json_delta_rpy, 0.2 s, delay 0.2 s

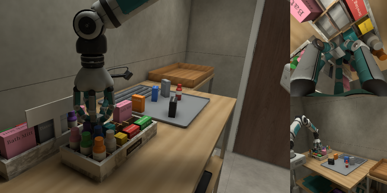R 686 249 102, -1 -3 -100, 17 98 -3, 23, tips 0 -22 147, 18 -6 146, 9 15 146, -10 16 146, -19 -7 146. Base. Camera 377 707 354, 32 -89 -32, -94 -35 5

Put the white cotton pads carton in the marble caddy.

{"arm": {"grip": 0.16, "thumb": {"thumb_x": 0.0, "thumb_y": -16.6, "thumb_z": 8.1}, "index": {"index_x": 19.6, "index_y": -3.6, "index_z": 10.6}, "middle": {"middle_x": 0.3, "middle_y": 13.7, "middle_z": 5.6}, "ring": {"ring_x": -0.4, "ring_y": 12.8, "ring_z": 5.2}, "little": {"little_x": -19.7, "little_y": -4.1, "little_z": 10.6}}}
